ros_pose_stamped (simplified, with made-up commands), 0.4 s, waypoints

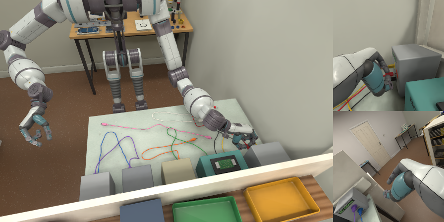R 607 -395 161, 74 51 -43, 57 -82 1, 12, tips 22 35 153, 23 80 155, 8 55 93. L 781 578 83, 44 34 -83, 16 -94 -30, 0, tips 24 -43 133, 27 -70 136, 9 -56 79. Base. Camera 1180 28 943, -63 17 -76, 21 98 4
right_pose: {position: {x: 0.6070, y: -0.3946, z: 0.1612}, orientation: {x: -0.808, y: -0.255, z: -0.508, w: 0.156}}
right_gripper: {position: 0.0116}
right_thumb: {thumb_x: 0.0219, thumb_y: 0.0355, thumb_z: 0.1531}
right_index: {index_x: 0.0233, index_y: 0.0805, index_z: 0.1547}
right_middle: {middle_x: 0.0083, middle_y: 0.0545, middle_z: 0.0932}
left_pose: {position: {x: 0.7815, y: 0.5778, z: 0.0834}, orientation: {x: -0.956, y: -0.041, z: -0.239, w: 0.165}}
left_gripper: {position: 0.0000}
left_thumb: {thumb_x: 0.0241, thumb_y: -0.0426, thumb_z: 0.1327}
left_index: {index_x: 0.0272, index_y: -0.0696, index_z: 0.1356}
left_middle: {middle_x: 0.0086, middle_y: -0.0556, middle_z: 0.0787}
base: {forward: 0.0000, left: 0.0000, turn_left: 0.000}

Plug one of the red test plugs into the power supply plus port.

right_pose: {position: {x: 0.6072, y: -0.3943, z: 0.1598}, orientation: {x: -0.808, y: -0.253, z: -0.508, w: 0.160}}
right_gripper: {position: 0.0117}
right_thumb: {thumb_x: 0.0218, thumb_y: 0.0348, thumb_z: 0.1538}
right_index: {index_x: 0.0233, index_y: 0.0810, index_z: 0.1548}
right_middle: {middle_x: 0.0083, middle_y: 0.0546, middle_z: 0.0933}
left_pose: {position: {x: 0.7835, y: 0.5774, z: 0.0814}, orientation: {x: -0.957, y: -0.035, z: -0.238, w: 0.164}}
left_gripper: {position: 0.0003}
left_thumb: {thumb_x: 0.0281, thumb_y: -0.0636, thumb_z: 0.1217}
left_index: {index_x: 0.0312, index_y: -0.0496, index_z: 0.1226}
left_middle: {middle_x: 0.0087, middle_y: -0.0565, middle_z: 0.0780}
base: {forward: 0.0000, left: 0.0001, turn_left: 0.000}
